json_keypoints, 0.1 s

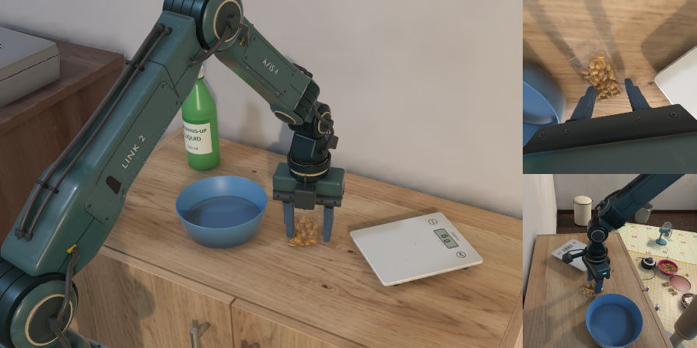R 513 -68 822, 0 0 -100, 29 -96 0, 52. Camera -318 -488 1546, 71 44 -55, 50 -86 -3
{"arm": {"points": [512.2, -68.0, 941.9, 502.1, -33.2, 822.0, 523.1, -102.2, 821.9]}}

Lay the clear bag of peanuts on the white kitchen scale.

{"arm": {"points": [513.1, -67.5, 952.9, 499.0, -19.4, 833.0, 528.1, -115.2, 832.9]}}
